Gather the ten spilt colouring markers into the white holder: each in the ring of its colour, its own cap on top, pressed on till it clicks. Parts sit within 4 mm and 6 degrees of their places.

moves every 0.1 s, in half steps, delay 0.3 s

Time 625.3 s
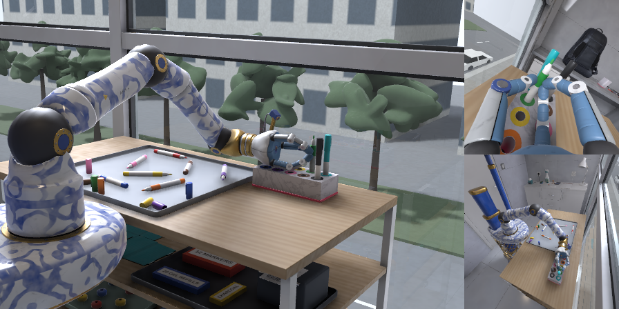C515 R550585585588500453453502412006t500484646i506507642m495507643e453530569

R496496502t500499500i501500500m499500500
R492496504t500499499i501501500m499501500
R483492508t500499499i502501499m498501499
R469486511503500502500t500498499
R447474511517500511500t500492500i510504502m489505501
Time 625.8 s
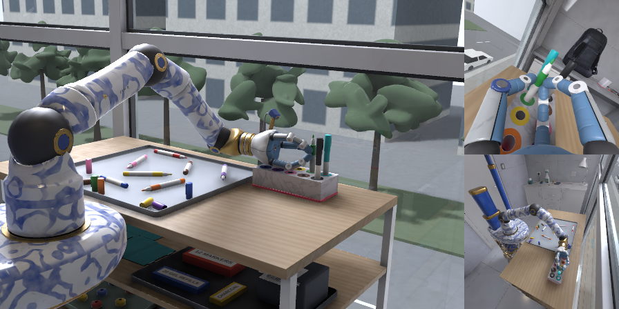C515 R549585585588500453453502412010t500481647i507507643m494508644e452530569

R425466508532500521500t500490500i514506503m485506503
R399464501547502531500i514506503m485506503
R380468493557506540500i510504502m490504502
R369474488559510541500m494502501
R364480485557514540500i503501501
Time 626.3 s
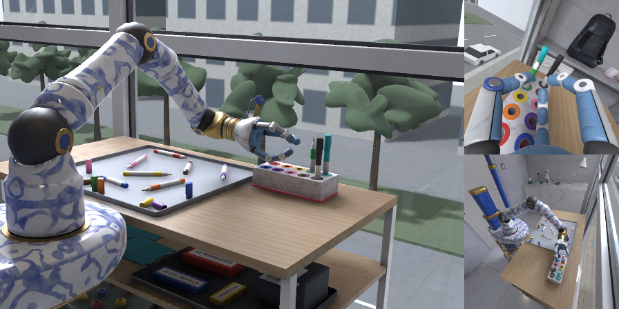C515 R536580588588517455453511412030t500473646i517512645m483512645e447518566

R363488482553518540500
R362492481549520539500
R358498479544520539500
R357502478540520538500
R357506478535522537500
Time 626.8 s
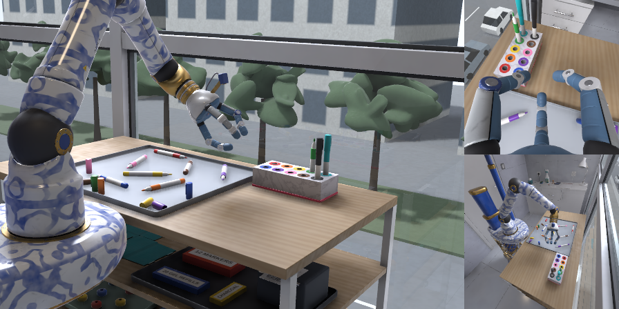C515 R500575585570564469437534430042t500471646i525515646m475515646e435489544

R356510479532522535500
R354516478527520535500
R353520475524520533500
R355526477521520530500
R358530479517516528500
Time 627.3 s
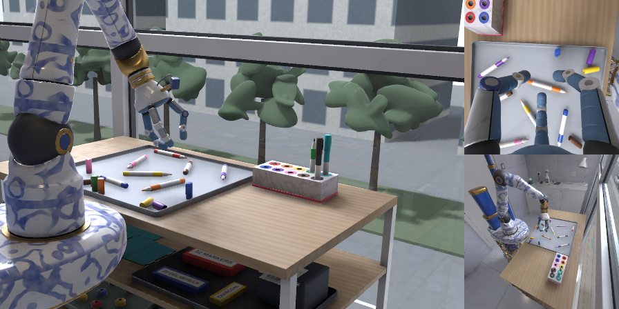C515 R461577581542589485417532455042t500471646i525515646m475515646e425477524

R375536483513512520500
R400540485507508514500
R434538490
R467530495
R487518498
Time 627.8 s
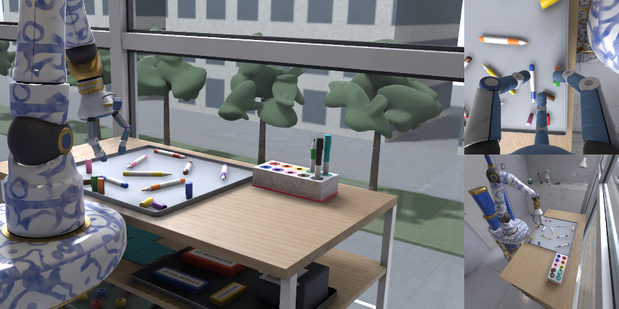C515 R425585576521598496406520471042t500471646i525515646m475515646e418473513

hold
hold
hold
R500514500t500504500i496498500m503498500
R500528500
R500534500i496498500m503498500
